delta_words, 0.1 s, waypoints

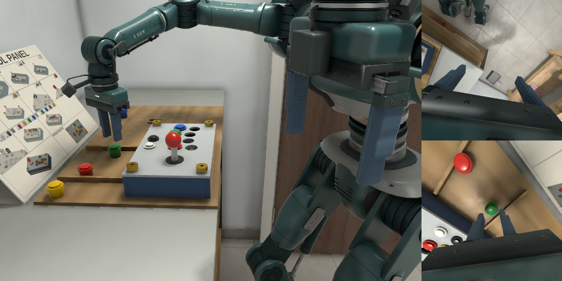R -257 328 754, 0 100 0, -80 0 60, 33. L 119 145 303, 0 100 0, 32 0 -95, 110. Base. Camera 401, -1 42 91, 100 1 0

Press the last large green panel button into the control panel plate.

R right 1 down 18 tipaway 0 L right 0 B500500500
